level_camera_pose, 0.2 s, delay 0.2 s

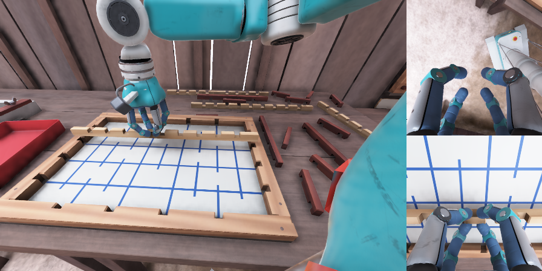R -123 213 298, 0 100 -1, -67 0 75, 14, tips 0 -13 122, 14 0 122, 0 14 122, -14 0 122. L -435 52 -65, 1 100 -1, 39 0 92, 31, tips 0 22 123, 22 0 123, 0 -22 123, -22 0 123. Base. Head -43 38. Camera 279, 0 61 79, 100 0 0
R469553324500600499433500575014t500500500i500500500m500500500r500500500 L391513234501600499539500592031t500500500i500500500m500500500r500500500 B500500500 E500500

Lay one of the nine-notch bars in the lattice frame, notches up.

R469557325500600501433499575000t500523484i468500474m500467474r533500474 Lt500501499
